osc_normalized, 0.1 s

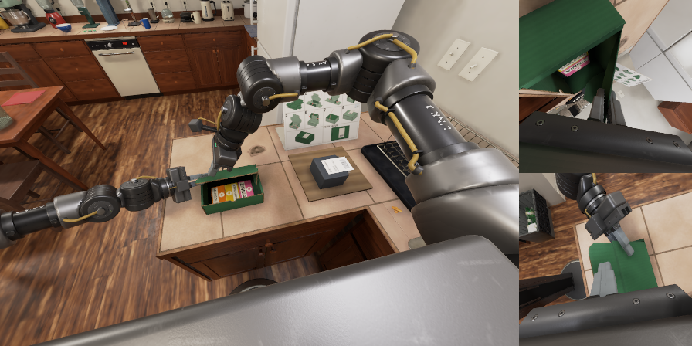R 470 60 234, 0 49 -87, 100 -1 0, 0. L 525 97 143, 39 -85 -36, 67 0 74, 7. Head -12 52. Camera 124 -11 644, 60 -13 -79, -21 -98 0

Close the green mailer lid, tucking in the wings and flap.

[0.000, 0.000, 0.000, 0.000, 0.000, 0.000, 1.00, 0.000, 0.000, 0.000, 0.000, 0.000, 0.000, 0.90, 0.000, 0.000]
